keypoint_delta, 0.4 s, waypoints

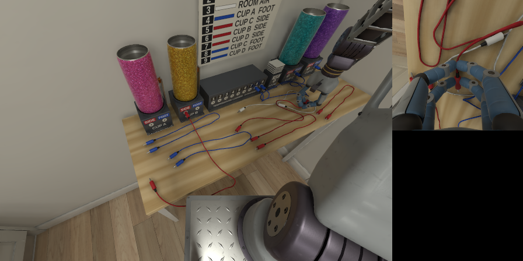R 479 462 473, 1 100 1, -65 0 76, 0, tips 19 -7 144, 18 5 143, -18 11 146, -18 -11 146. Base. Head 0 55. Camera 493, 0 82 58, 100 0 0

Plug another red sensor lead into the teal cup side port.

R508458540513498514501499494t500515492i500480488m500472485r500529484 B500500500
